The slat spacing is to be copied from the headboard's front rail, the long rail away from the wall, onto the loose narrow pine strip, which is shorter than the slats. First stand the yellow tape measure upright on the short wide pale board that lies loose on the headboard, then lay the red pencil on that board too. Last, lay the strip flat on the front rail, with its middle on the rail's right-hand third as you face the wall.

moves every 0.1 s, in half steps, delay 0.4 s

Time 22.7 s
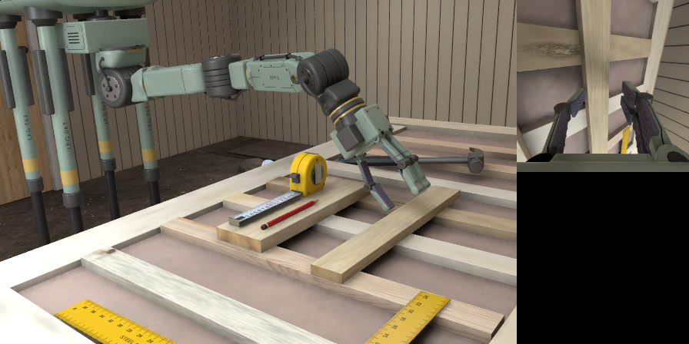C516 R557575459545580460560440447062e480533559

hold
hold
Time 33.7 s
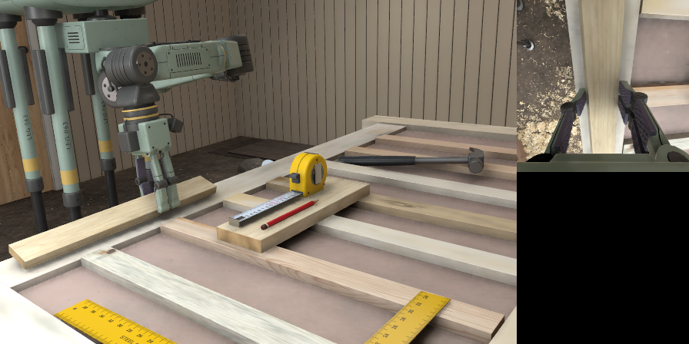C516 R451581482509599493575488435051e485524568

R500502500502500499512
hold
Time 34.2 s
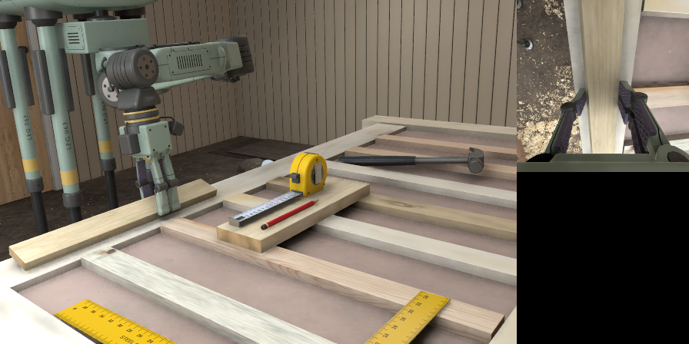C516 R451582482509599492575488435051e485524568

hold
R500490500500500500513
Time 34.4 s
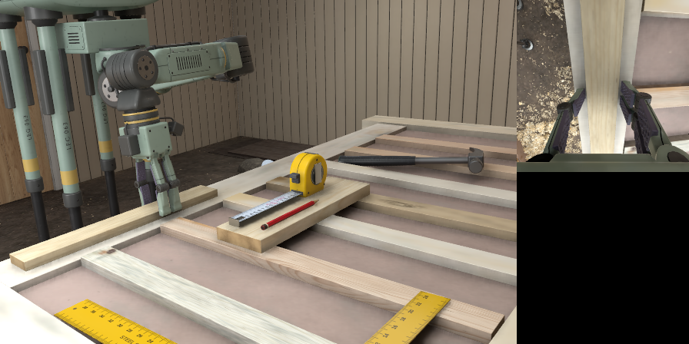C516 R451582482509599492575488435062e485524568

R500472500
R498446501500500500527
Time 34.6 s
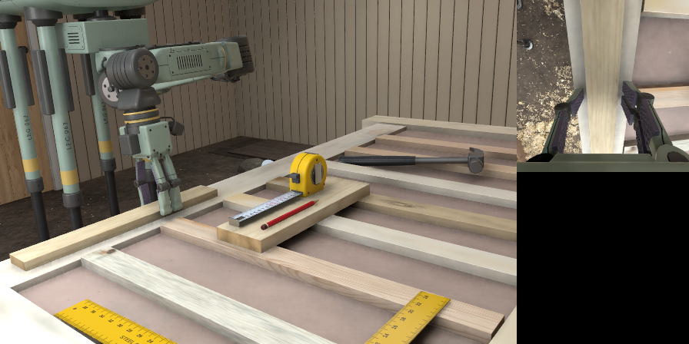C516 R451582482509599492575488435063e485524568

R493424504e489460501
R487410510e489452504
R481410515e487452505
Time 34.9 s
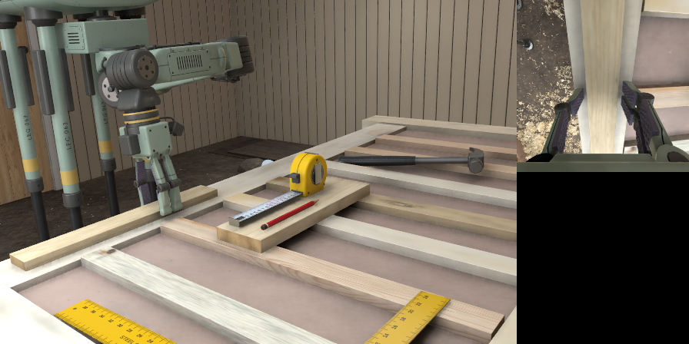C516 R451581482509599492575488435063e485524568

R480422518e490460506
R485444515e491472505
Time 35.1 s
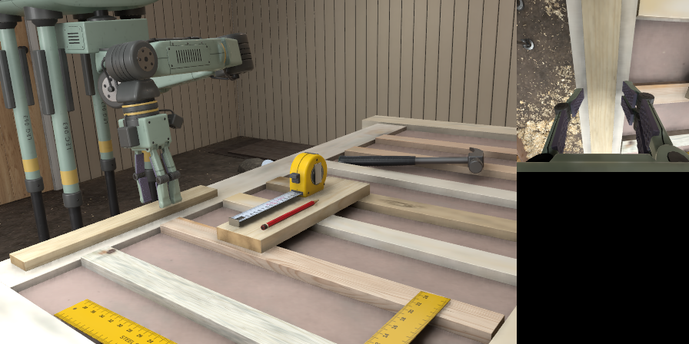C516 R451577482509599492575488435063e485522568

R490464508
R496486505
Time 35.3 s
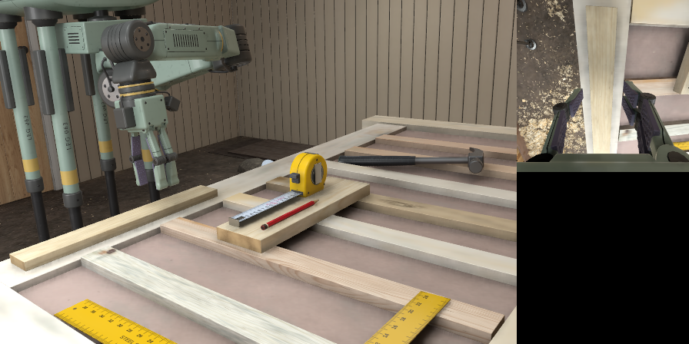C516 R450570483509599492575488435066e483517569

hold
R500502500
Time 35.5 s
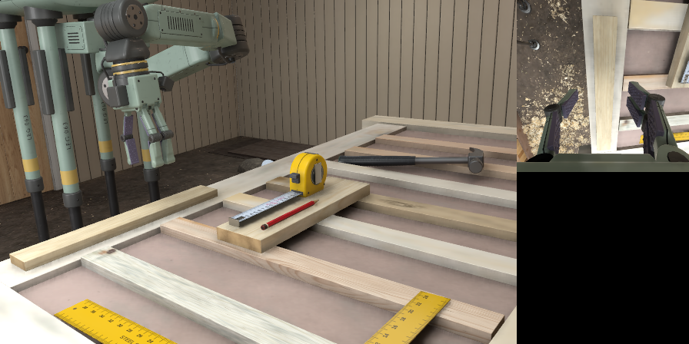C516 R448559485509599492575488435085e482513570

hold
hold
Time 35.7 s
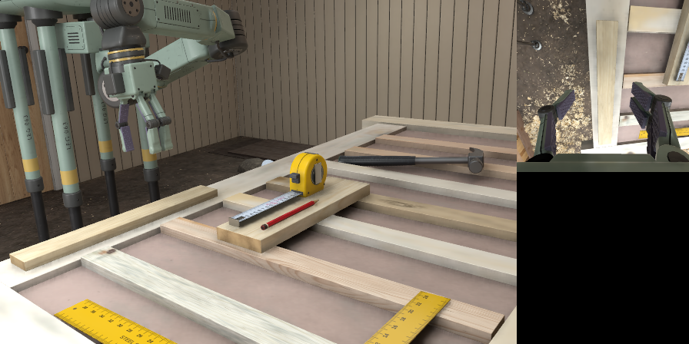C516 R447555486509599492575488435090e482511570

hold
hold
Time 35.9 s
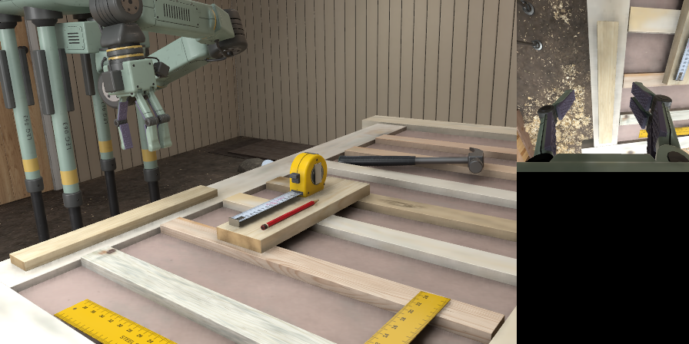C516 R446554486509599492575488435090e482510570

hold
hold
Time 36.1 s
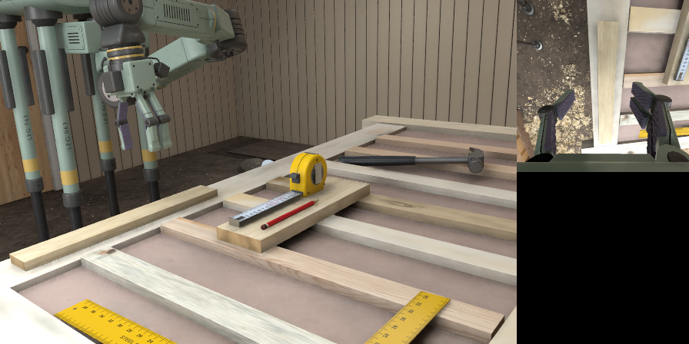C516 R446554486509599492575488435090e482511570

hold
hold
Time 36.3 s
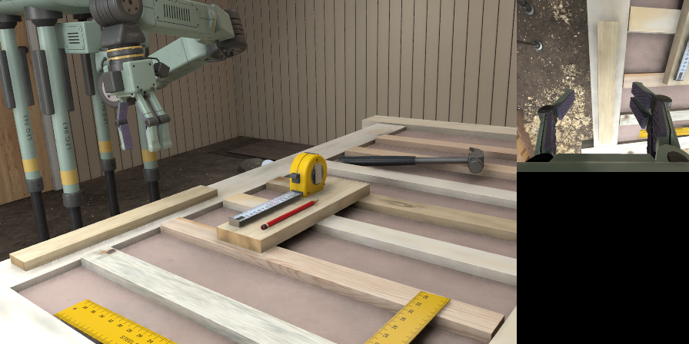C516 R446554486509599492575488435090e481511570

hold
hold
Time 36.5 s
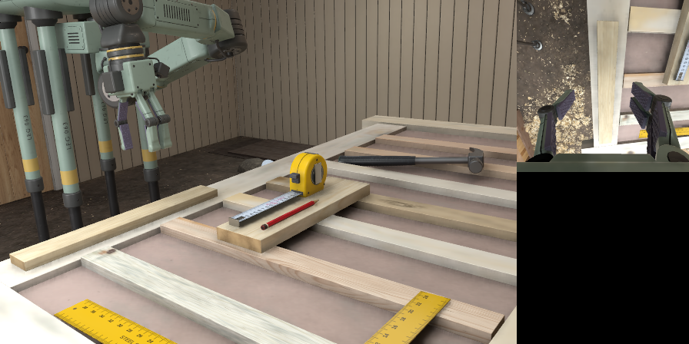C516 R446554486509599492575488435090e482511570

hold
hold
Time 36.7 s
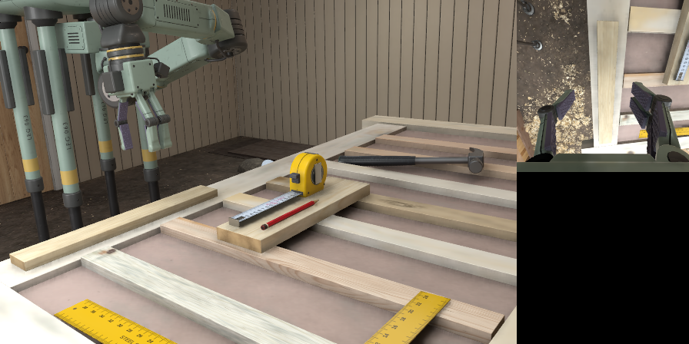C516 R446554486509599492575488435090e482511570

done
